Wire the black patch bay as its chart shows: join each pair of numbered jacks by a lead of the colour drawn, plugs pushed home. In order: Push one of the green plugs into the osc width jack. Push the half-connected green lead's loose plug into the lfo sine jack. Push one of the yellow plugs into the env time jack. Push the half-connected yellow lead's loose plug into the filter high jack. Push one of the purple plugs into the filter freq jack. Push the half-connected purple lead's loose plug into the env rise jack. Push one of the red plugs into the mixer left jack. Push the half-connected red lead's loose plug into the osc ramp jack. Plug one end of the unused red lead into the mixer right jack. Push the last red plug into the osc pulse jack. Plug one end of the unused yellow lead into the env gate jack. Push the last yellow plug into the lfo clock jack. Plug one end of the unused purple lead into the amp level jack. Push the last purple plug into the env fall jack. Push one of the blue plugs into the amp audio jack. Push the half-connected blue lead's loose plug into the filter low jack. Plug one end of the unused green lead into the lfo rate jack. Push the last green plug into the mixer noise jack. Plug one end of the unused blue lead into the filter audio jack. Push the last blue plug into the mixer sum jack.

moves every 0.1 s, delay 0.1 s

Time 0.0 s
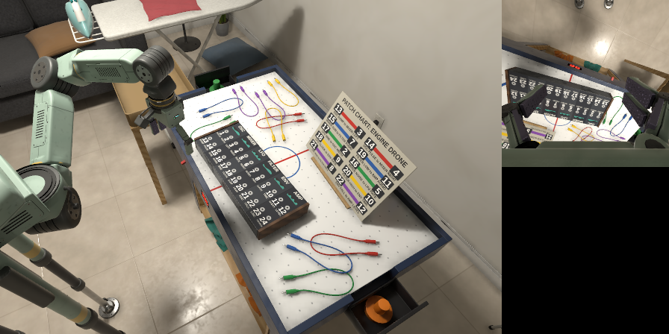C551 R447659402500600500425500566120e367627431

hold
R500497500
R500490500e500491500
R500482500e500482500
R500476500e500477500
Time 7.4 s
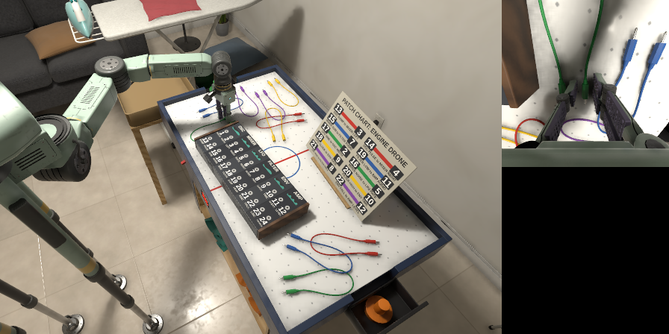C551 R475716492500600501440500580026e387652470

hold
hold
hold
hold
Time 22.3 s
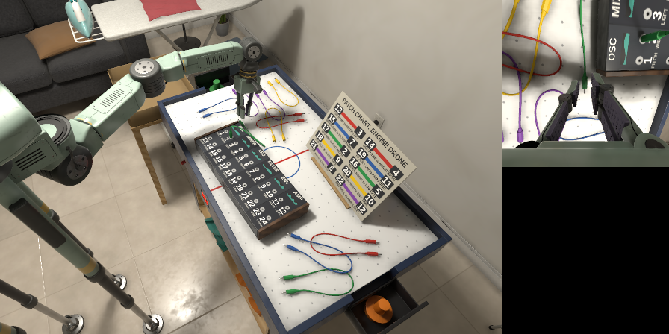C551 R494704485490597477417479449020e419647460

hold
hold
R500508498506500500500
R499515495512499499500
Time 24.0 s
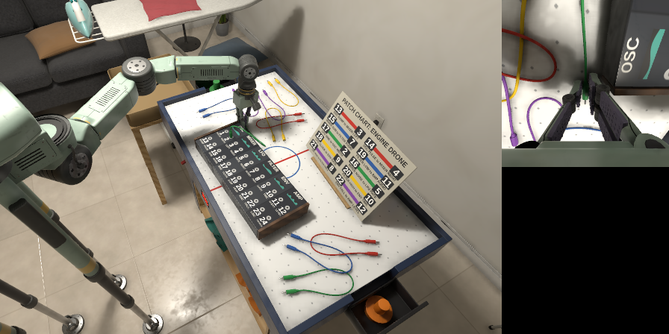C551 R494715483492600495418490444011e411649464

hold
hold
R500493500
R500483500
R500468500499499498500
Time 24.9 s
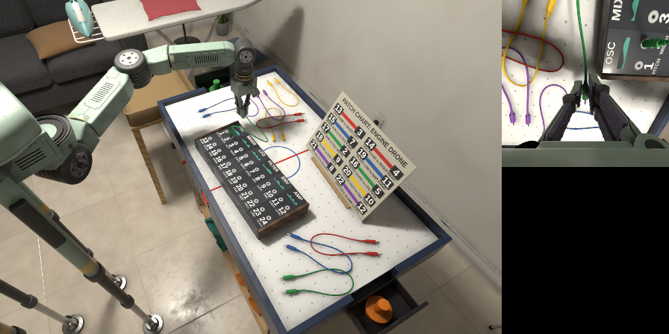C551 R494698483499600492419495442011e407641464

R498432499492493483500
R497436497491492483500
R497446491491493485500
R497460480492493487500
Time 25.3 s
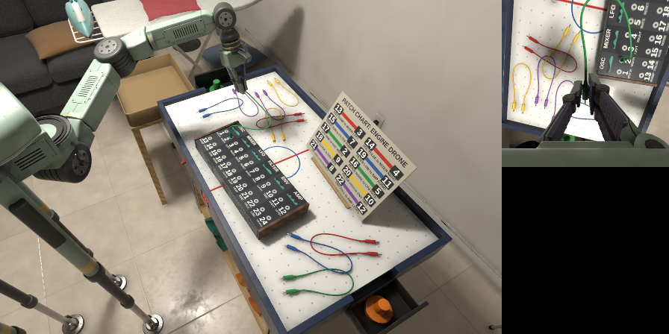C551 R493669482524596483426507434011e395633466

R496472466492493490500
R494486452493493493500
R493495441493494495500
R493500434492494495500e473501501
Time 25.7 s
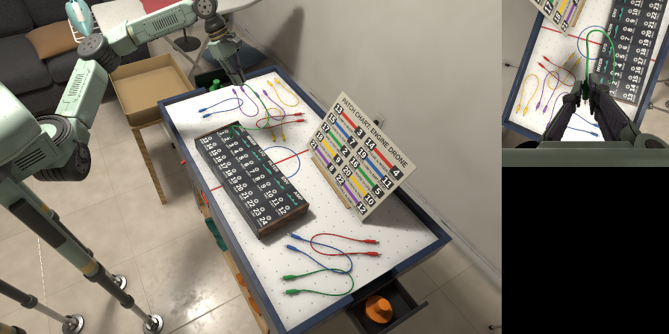C551 R491656469540589477434510425011e382631467

R493501431491494496500
R493502432492494496500
R493505435492495496500
R494513442492495496500
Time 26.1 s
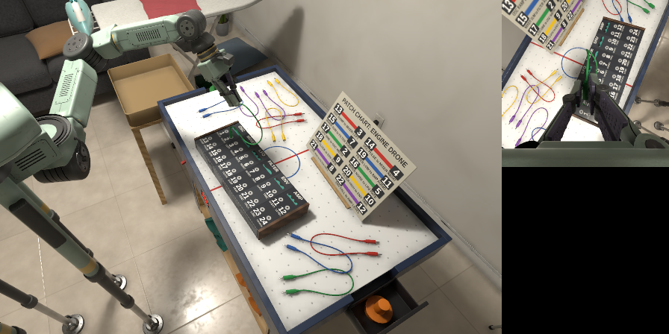C551 R488656442548583473442507419011e373631467

R496523453492496496500
R499539467493497495500
R501551479494498495500
R503558490495499495500
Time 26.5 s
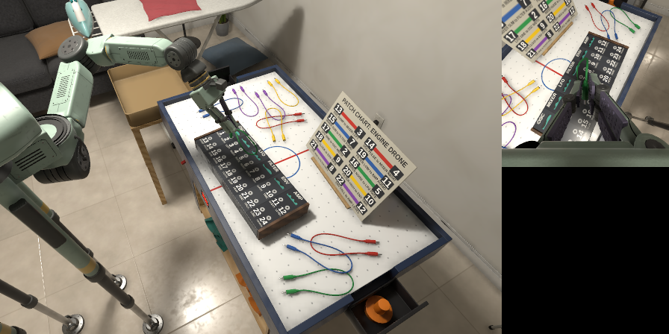C551 R486665421555577468448502415011e368635468

R503560495496500495500
R503552498498500496500
R502540499499500498500
R501527500
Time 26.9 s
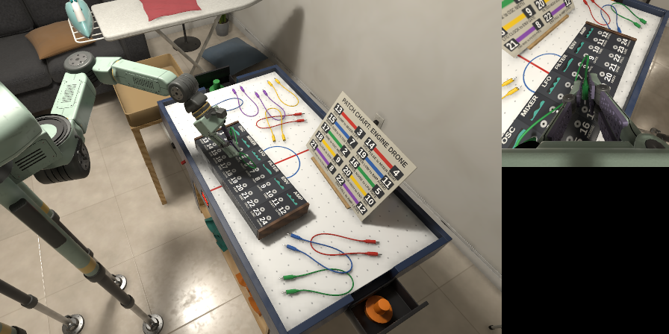C551 R488688418560571464448500414011e365649470

R500516501500500500500
R500507500
R500502500
hold
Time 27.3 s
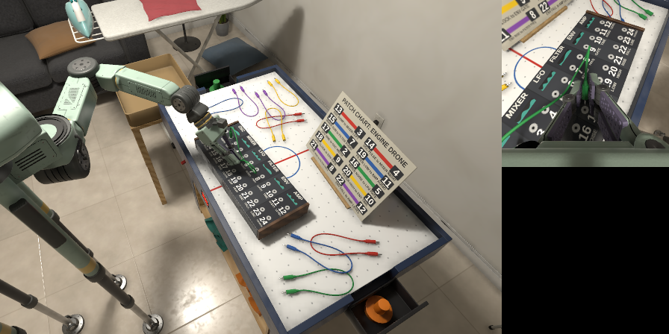C551 R488696418561571464448500414011e365653470

hold
R500503501
R499506502499499500500
R495505504
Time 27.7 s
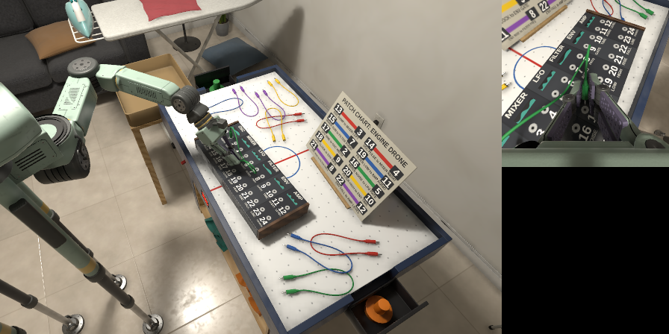C551 R488697418561571464448500414011e365653470

R491502505
R493502504
R497505502
R498505502
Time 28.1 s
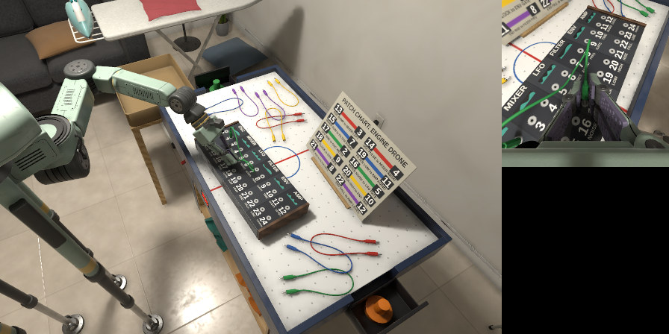C551 R485698420561570464449500414011e361655469

R496505503501500501500
R495506503503500505500
R495506504506500509500
R494505504507500512500
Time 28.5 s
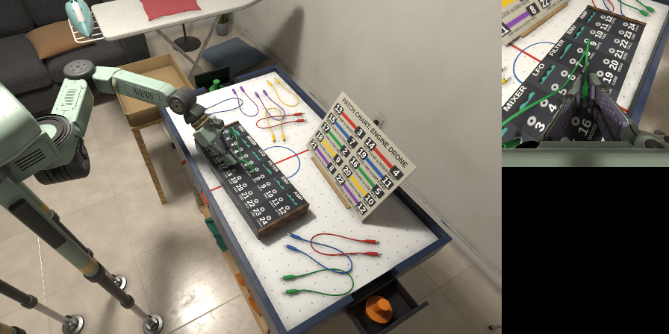C551 R485698420560571464449500414011e361655469

R493504505507500513500
R494504505507500513504
R494504505507500512500
R495505504507499512500
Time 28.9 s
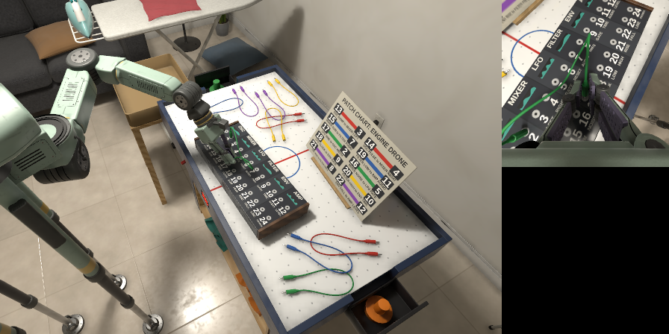C551 R484698421549582470448500414011e368645470

R495505504507499512500
R495506504507500512500
R496506503507500511500
R497507503505500508500
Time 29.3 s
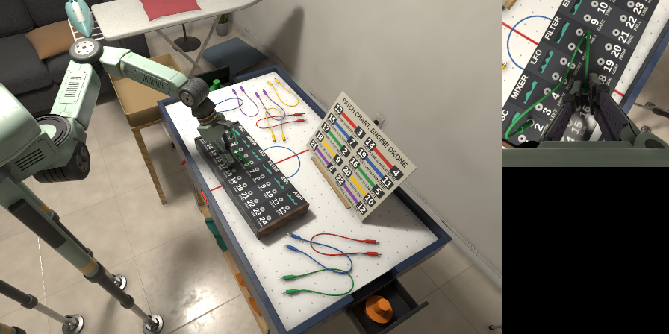C551 R483697421538590478449500414011e375636468

hold
hold
hold
R498507502
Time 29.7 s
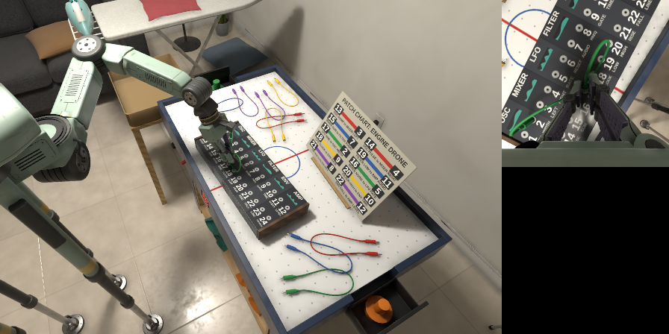C551 R483697421534592480449500414011e379633468

R498506502501500502490
R498503502
R498501501
R498500502
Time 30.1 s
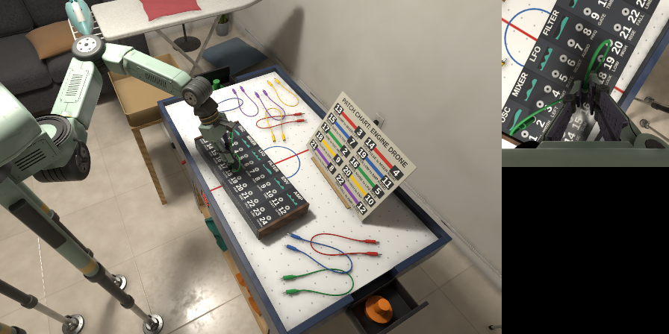C551 R483697422534592480449500414011e379633468

R497501502
R498505502
R499509501
R500512500
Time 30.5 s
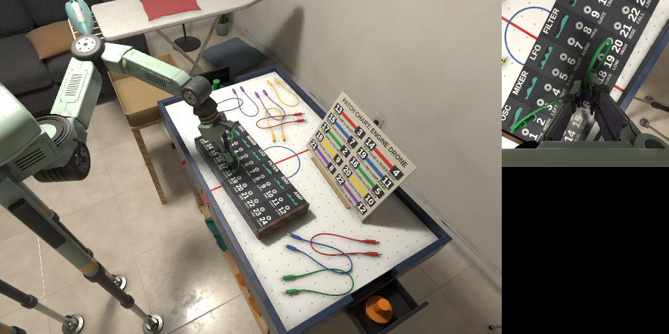C551 R482697422534592480449500414010e378632468

R500514500
R500516501
R499517501
R498517502
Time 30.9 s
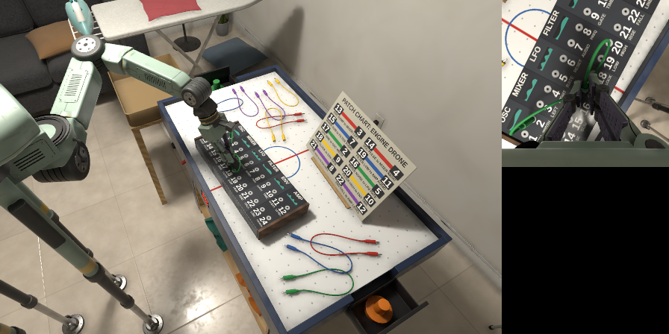C551 R483697422535592480448501414011e378633468

hold
hold
R496515502501499504500
hold
hold
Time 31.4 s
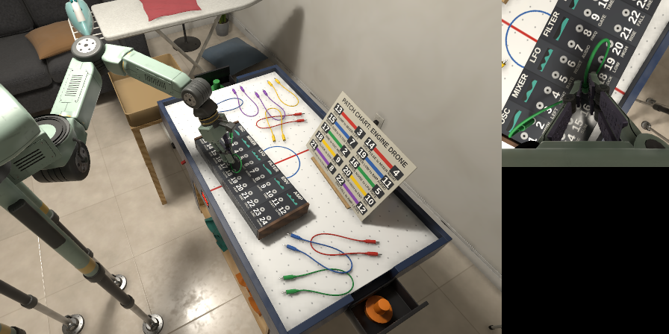C551 R483697421535591480449501414010e378633468

R496507502
R496499502
R497496502
R499494501
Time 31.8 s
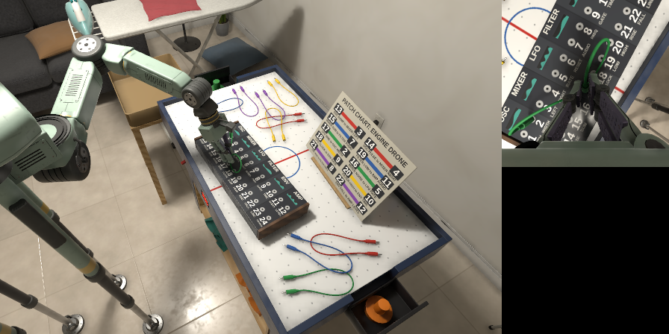C551 R483697422533592480449500414011e378633468

hold
hold
R500500500
hold
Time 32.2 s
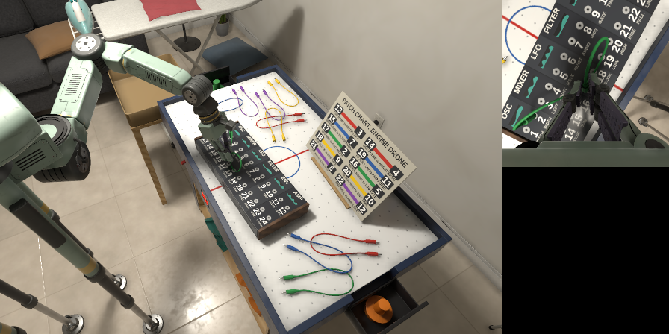C551 R482696422532593481449500414011e379631467

R500498500
R500492500
R500484500500501500500
R500470500
R500457500501501501500
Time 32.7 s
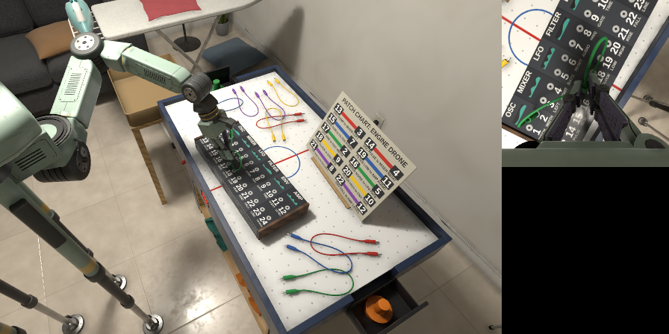C551 R482692422532593481449500414011e378630467

R500444500502502501500e503482494
R501438502502502502500e508491497
R501445511502503502500
R501453523503504503500
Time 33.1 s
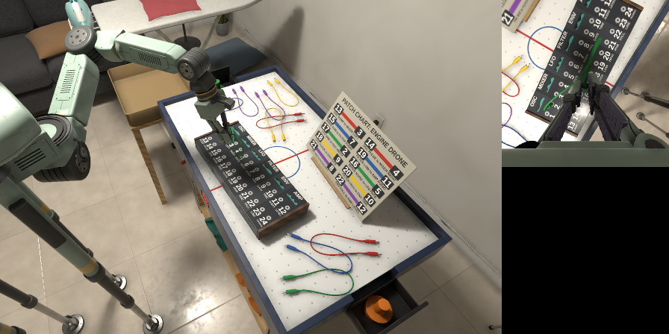C551 R482671422531593482447501415011e379624465

R500468538504506504500
R501481550505507505500
R502493563506508505500
R502499568507509505500
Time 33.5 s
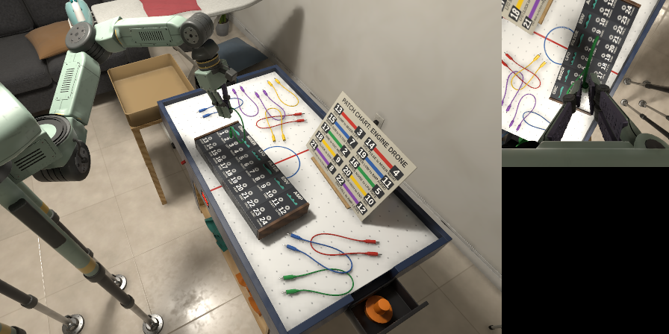C551 R482656436525596485440503420011e382621464

R501501570507509506500
R501501570507509506500
R501502572507509506500
R501503569507509506500
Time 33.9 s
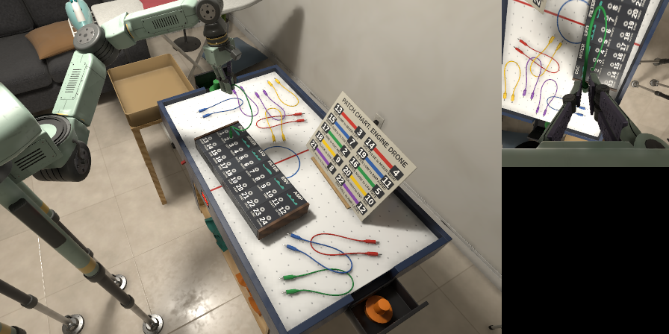C551 R483655465515598490430503429011e387622464

R501508564506508507500e528499493
R501515557506507506500e528501494
R501528545505506505500
R501540532505505503500
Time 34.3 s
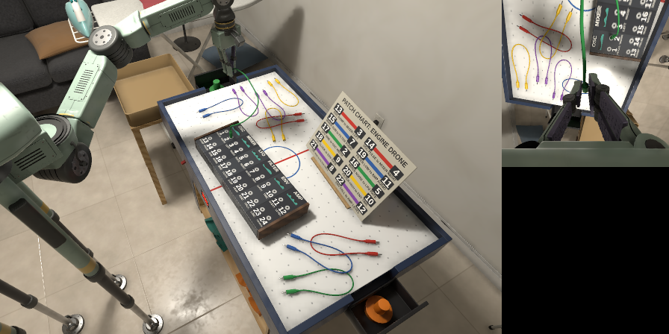C551 R483658491505600495422501438011e399623462

R501555519504504503500
R500565509502503502500
R500566502501502501500
R500562500
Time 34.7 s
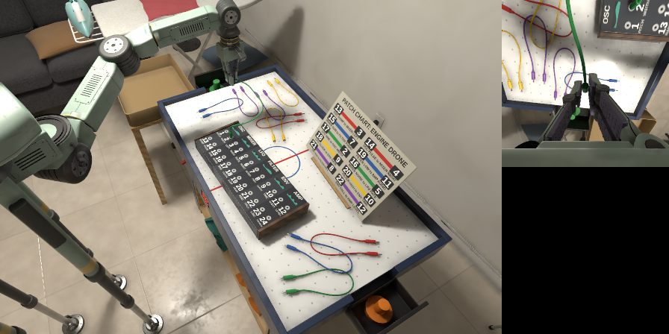C551 R483675500501600499418500442011e401632464

R501550499501501500500
R500539500
R500526500
R499515500
